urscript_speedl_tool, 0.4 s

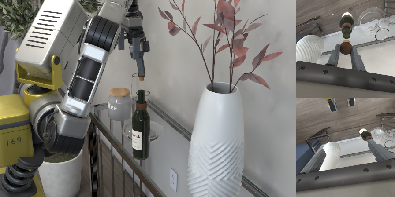R -63 390 1314, 0 100 0, -44 0 90, 110. L -20 526 1499, 17 99 -1, 7 -1 100, 28. Camera 1627, 0 39 92, 100 -1 0

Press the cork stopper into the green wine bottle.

speedl(in_tool([0.000, 0.000, 0.000, 0.00, 0.00, 0.00]), a=5) # right
rq_move(0) # right
speedl(in_tool([0.008, -0.002, 0.049, 0.00, 0.00, 0.00]), a=5) # left
rq_move(255) # left
